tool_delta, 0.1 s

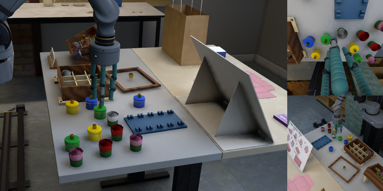R -115 536 1117, -4 100 3, 89 5 -46, 51. Base. Camera 1435, 2 42 91, 100 -5 0

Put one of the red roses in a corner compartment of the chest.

R470544500497500500500 B500500500
